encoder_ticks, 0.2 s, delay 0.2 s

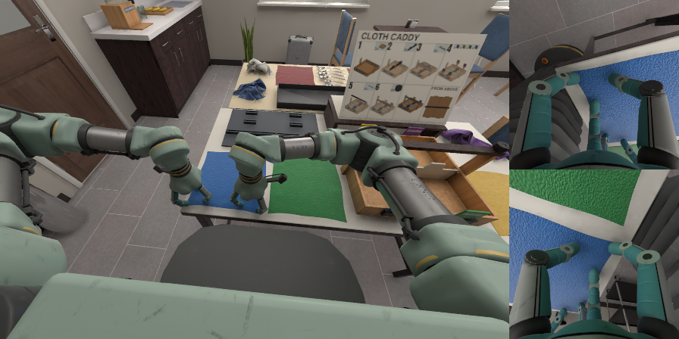R joints 77 8 -90 113 -141 115 82, 359 40 18, 0 0 -100, -96 27 0, 50, tips 0 -33 146, 29 17 147, -28 17 147. L joints 93 52 -109 132 -128 91 68, 363 228 17, 0 0 -100, 97 25 0, 50, tips 0 33 146, 29 -16 147, -29 -16 146. Torso joints 352. Base. Head 5 52. Camera 101 8 529, 61 5 -79, 9 -100 0
2926,2138,1029,3334,449,3357,2985,50,0,-33,146,29,17,147,-28,17,147,3102,2641,805,3551,594,3083,2826,50,0,33,146,29,-16,147,-29,-16,146,352,0,0,2048,2104,2640

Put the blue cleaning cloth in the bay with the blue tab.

2922,2137,1026,3331,446,3354,2985,50,0,-33,147,28,17,147,-29,17,147,3097,2640,804,3548,591,3080,2826,50,0,33,146,29,-16,147,-29,-16,146,352,0,0,2048,2104,2640
